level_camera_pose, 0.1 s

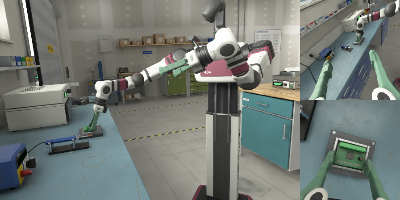R -330 338 1073, -37 92 -11, -29 0 96, 79. L 70 53 766, -83 38 42, 50 16 85, 100. Camera 382, -1 20 98, 100 6 0
R418585518463592489471500596079 L518513441417538542550516585100

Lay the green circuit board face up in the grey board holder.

R418585518463592489471500596090 L517513441
